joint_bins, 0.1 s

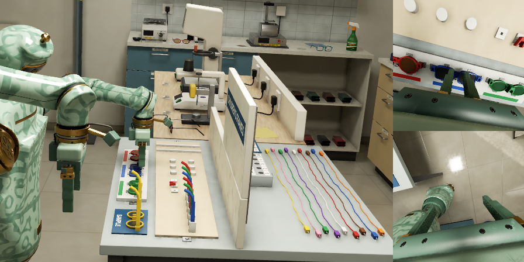R joints 34 139 -12 131 164 -91 45, 286 -378 228, 0 0 -100, 0 -100 0, 110. L joints 88 78 -79 115 122 -110 74, 421 396 40, 1 1 -100, 3 -100 -1, 23. Torso joints 289. Base. Camera 439 -1661 751, 7 96 -28, 100 -6 6

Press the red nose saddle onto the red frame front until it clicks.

129 128 128 128 128 128 128 255 130 119 129 124 128 126 133 55 128 128 128 128
